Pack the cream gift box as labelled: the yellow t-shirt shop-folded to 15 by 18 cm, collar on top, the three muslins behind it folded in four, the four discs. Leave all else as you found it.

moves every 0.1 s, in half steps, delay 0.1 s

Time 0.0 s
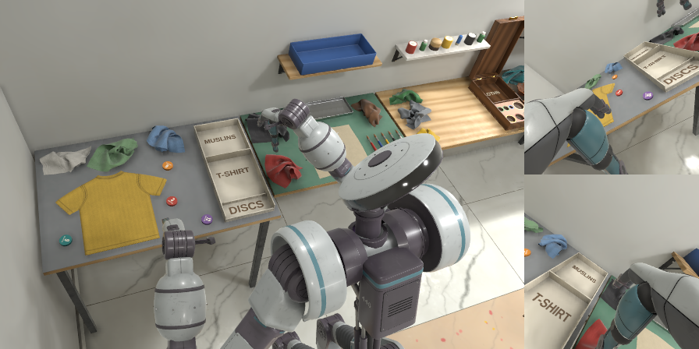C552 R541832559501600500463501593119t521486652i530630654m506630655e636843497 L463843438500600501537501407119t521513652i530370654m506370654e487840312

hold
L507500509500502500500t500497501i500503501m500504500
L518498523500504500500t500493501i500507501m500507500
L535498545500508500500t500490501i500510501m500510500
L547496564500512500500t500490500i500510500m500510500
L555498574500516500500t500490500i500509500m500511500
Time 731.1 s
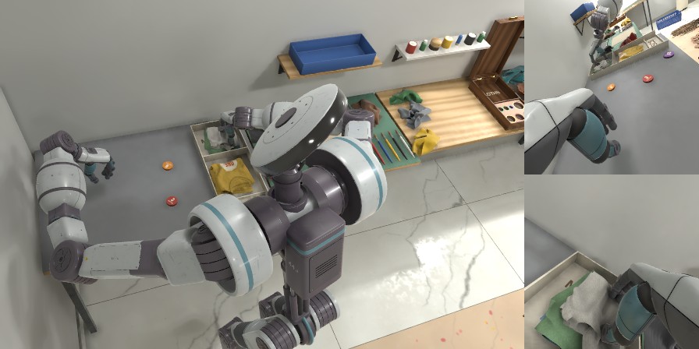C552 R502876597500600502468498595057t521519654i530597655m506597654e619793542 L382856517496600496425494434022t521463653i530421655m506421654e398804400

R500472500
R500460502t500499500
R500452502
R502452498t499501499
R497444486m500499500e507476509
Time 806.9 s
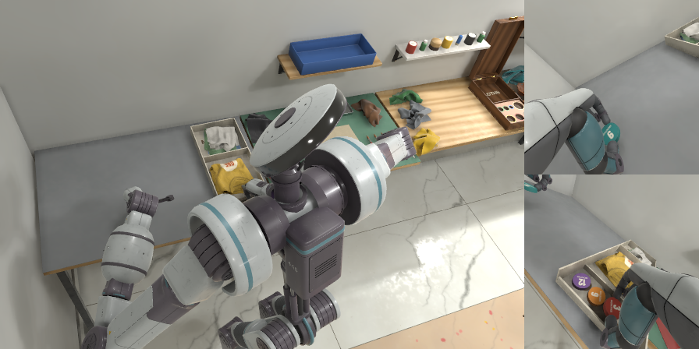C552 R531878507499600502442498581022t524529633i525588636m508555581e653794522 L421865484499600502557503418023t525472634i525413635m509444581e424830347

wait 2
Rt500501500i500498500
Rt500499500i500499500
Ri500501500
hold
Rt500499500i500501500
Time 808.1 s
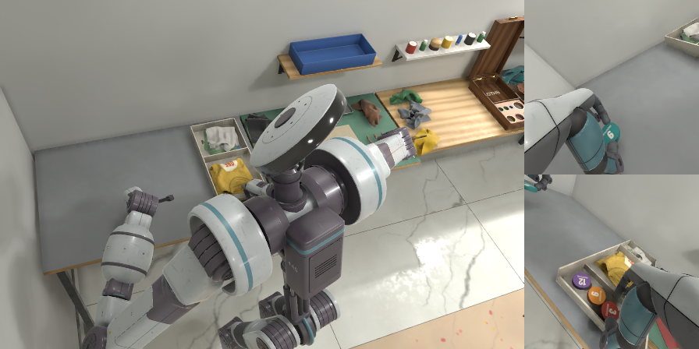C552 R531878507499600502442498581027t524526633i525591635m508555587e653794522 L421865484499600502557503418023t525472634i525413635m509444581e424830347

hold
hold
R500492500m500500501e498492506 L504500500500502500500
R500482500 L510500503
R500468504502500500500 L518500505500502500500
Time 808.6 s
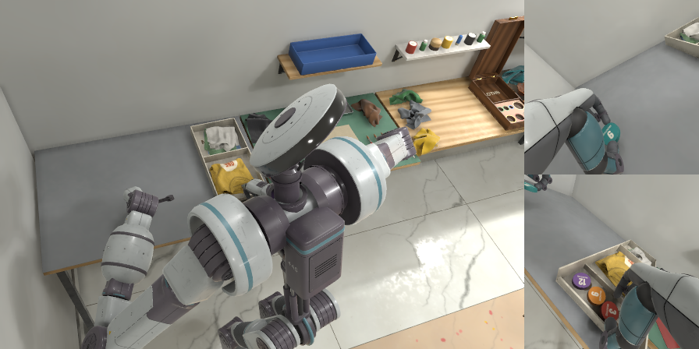C552 R531877507499600502442498581027t524525633i525591635m508554592e653793523 L422865484499600502556503417023t525472634i525413635m509444581e425830347

R499460508 L527502508500502500500
R496450522504498502500 L535500513500504500500
R498448534506498504500 L541498515500504500500e507512519
R501450542506498504500 L543498515500504500500
R507456547506498504500 L547500513500504500500
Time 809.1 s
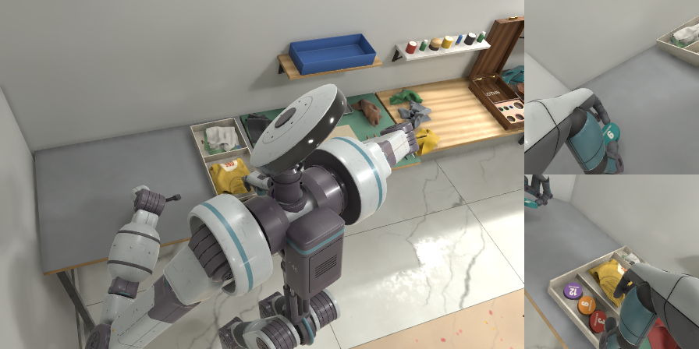C552 R531865513496600505441493581027t524525633i525591635m508554593e656786525 L431865488498600502554503416023t525472634i525413635m509444581e427833351

R515464547506498504500 L549500514500506500500
R525470548506498504500 L553500516500508500500
R534472553506498504500 L553498516500508500500
R542474555506498504500 L555500514500506500500
R548476556506500504500 L555498516500506500500
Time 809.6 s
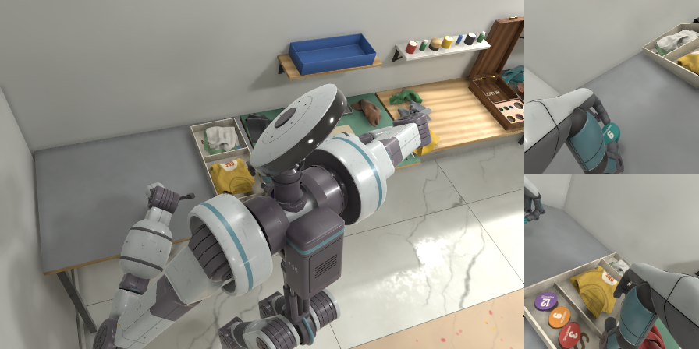C552 R536858525493599510440488579027t524525633i525591635m508554593e665772523 L442865491498600502549503413023t525472634i525413635m509444581e432838357

R554478556506500504500 L557498516500508500500
R556480556506500504500 L557498516500508500500
R558480556506498504500 L559500514498508500500e518516529
R558480550506498504500 L561500516500506498500e520518532
R559482546504500504500 L561500516500506500500e522518530
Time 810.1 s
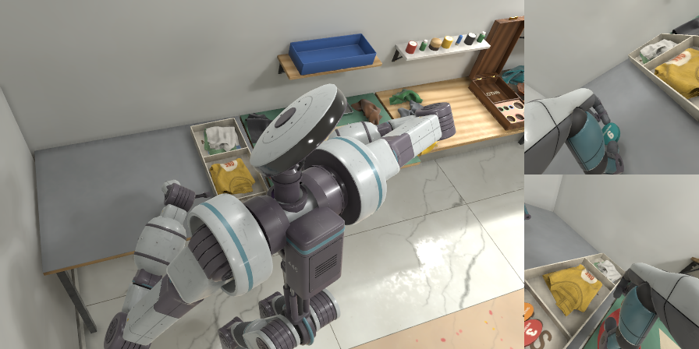C552 R549852539490598515440482578027t524525633i525591635m508554593e676752516 L457865495498600502544503410023t525472634i525413635m509444581e437842364

R557482544504500504500 L565500517500506500500
R555480542504500504500 L563498519500508500500
R555480540504500502500 L567500517500508498500
R557482540504500502500 L567502517500508500500
R557480540e521446465 L571500517500506500500
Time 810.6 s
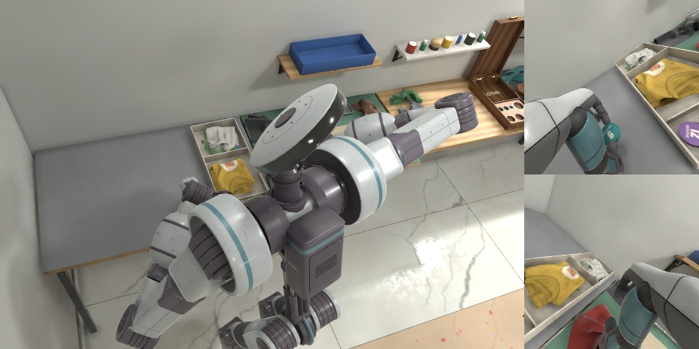C552 R563847550487597518441478577027t524525633i525591635m508554593e683735509 L473865499499600503538503408023t525472634i525413635m509444581e445847371

R559482538502500502500 L573500517500506500500
R559482538502500502500 L575500518500506500500e535516537
R559482536504500502500 L575500520500508500500t499496499i500503500e533512539
R558484534 L573500519500508500500e535512537
R554486532502500502500 L571502517500508498500e540516535
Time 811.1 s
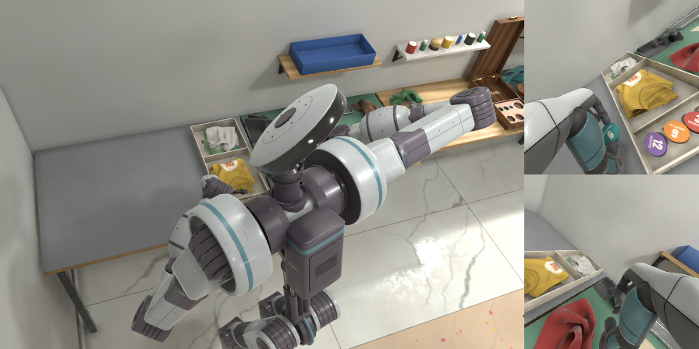C552 R578842559485597520441475577027t524525633i525591635m508554593e687724500 L491865504499600502533503406023t524471633i525413635m509444581e454852381

R550486528502500502500 L569498517500506498500e538514535
R548488526504500502500 L569500517500506500500e538512535
R546490523 L569500517500506500500e540510535
R545492521502500502500 L567502517e542510531
R543492521 L569504517500504498500e542510531
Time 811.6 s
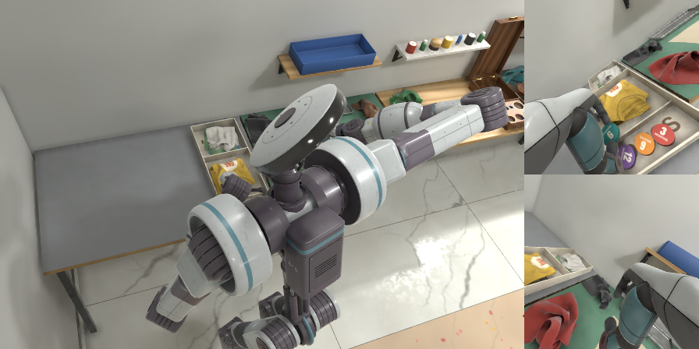C552 R591839566483596522442472576027t524525633i525591635m508554593e690719493 L511865508499600502528502404023t524471633i525413636m509444581e464855389

R543492521 L567504519500504500500e542508531
R537494519502500500500 L567508517500504500500e542506529
R535494517 L563506517500504500500
R529494514502500502500 L559508514
R523496510502500502500 L553510512500504500500
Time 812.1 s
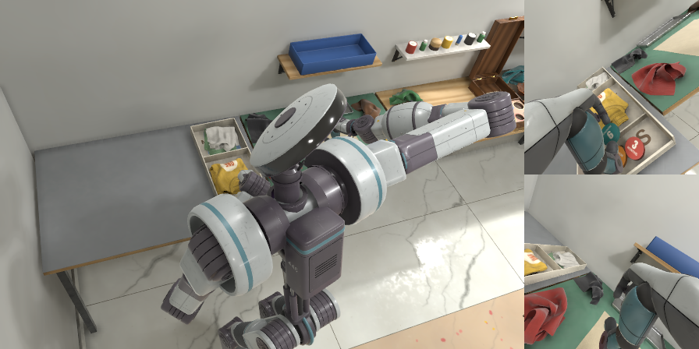C552 R600838571482596523442471576027t524525633i525591635m508554593e693718486 L525867512499600502525502403023t524471633i525413636m509444581e474856396

R514498505 L547512511
R504500502502500500500 L541514509
R500500502 L532518506
L522522506
L514522503
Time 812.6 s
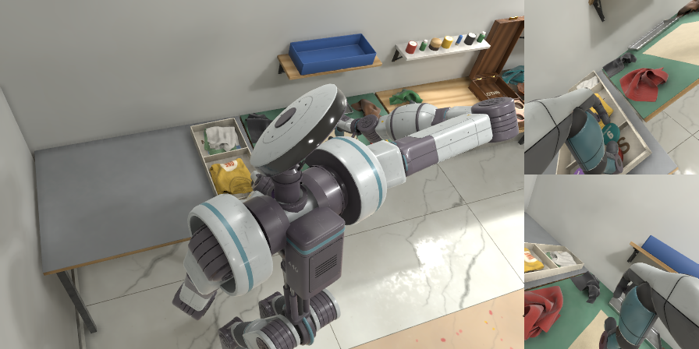C552 R602837572481595525442469575027t524525633i525591635m508554593e694719485 L536871515499600502524502403023t524471633i525413636m509444581e481857399

L508522501e494500496
L502520500e490500495
L498514502
L500506500
L500502500
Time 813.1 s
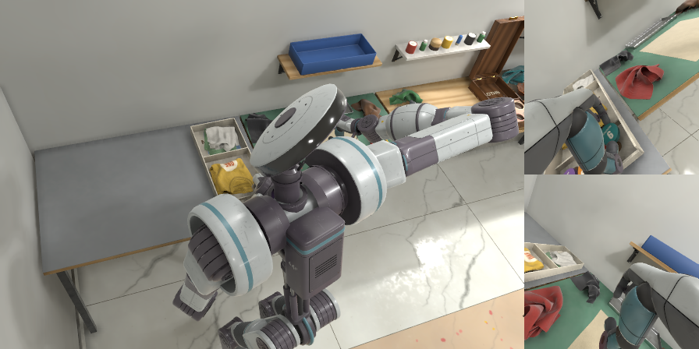C552 R602837572481595525442469575027t524525633i525591635m508554593e694719485 L537875515499600502523502403023t524471633i525413636m509444581e480857398

hold
hold
L500502500
L502502500
L504504498
L506506498
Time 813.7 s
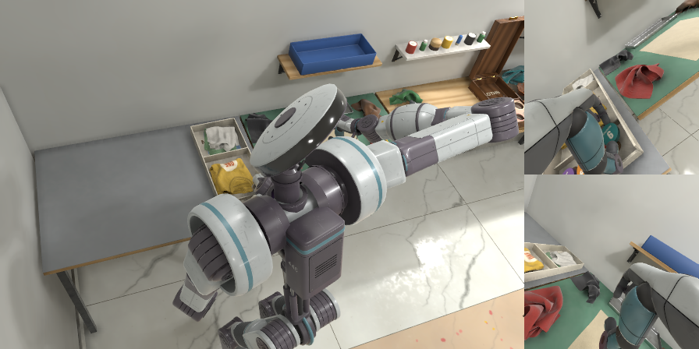C552 R602837572481595525442469575027t524525633i525591635m508554593e694719485 L538875515499600502523502403023t524471633i525413636m509444581e481857398

L508508499
L508508499
L506506498
L502504498
hold
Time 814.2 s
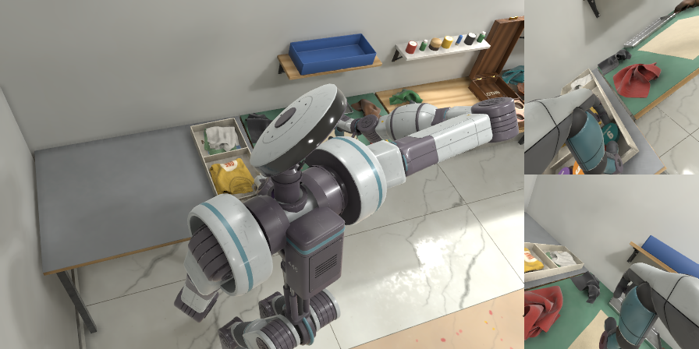C552 R602837572481595525442469575027t524525633i525591635m508554593e694719485 L539877515499600502523502403023t524471633i525413636m509444581e482858397

hold
L502500500t500499499i500502499
Lt501500500i500501500
Lt500501500i500499500
hold
Lt500502500i500499500
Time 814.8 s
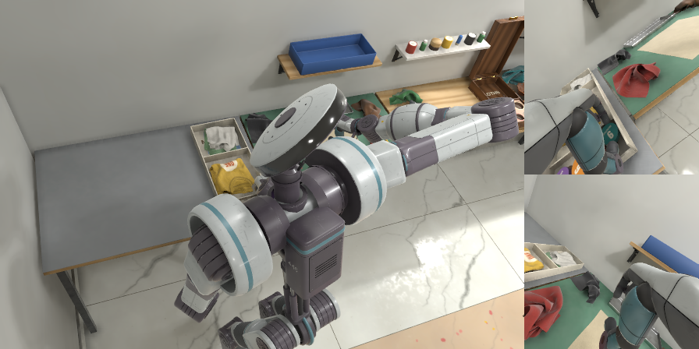C552 R602837572481595525442469575027t524525633i525591635m508554593e694719485 L539877515499600502523502403024t524472633i525411636m509444581e482858397

Lt500502500i500499500
Lt500503500i500497500m500500501
Lt500501500m500501504
hold
hold
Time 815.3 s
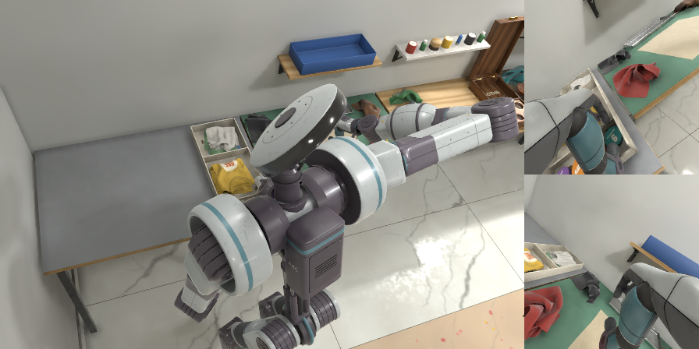C552 R602837572481595525442469575027t524525633i525591635m508554593e694719485 L539877515499600502523502403028t524475633i525409636m509445584e482858397

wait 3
Li499500499
hold
Lm500500501
Lm500500504
Rt500498501i499502500 L500498500t500502501i500499501m500500506
Rt497495507i498505506 L498490500t497505506i498495506m500500506
Rt495492513i497508512 L496476500t498508512i498492512
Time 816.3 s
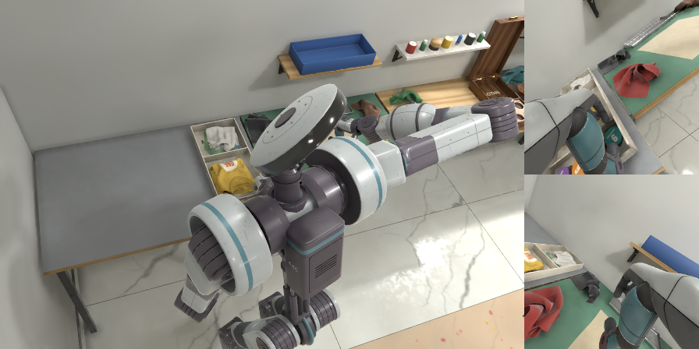C552 R602837572481595525442469575030t523523635i524594637m508554593e694719485 L539876514499600502523502403031t523477636i524407637m508445591e482858397

Rt497491516i497509516 L490454499t497509515i497490516m500500502
Rt500491512i498509512 L482438499t500509513i499490513
Rt503491507i500506506 L470430500t502509507i500494506e482494523
Rt503489503i501509502 L458436499t502509503i500491502
Rt503489501i500511501 L440448500502498500500t503512501i500490500
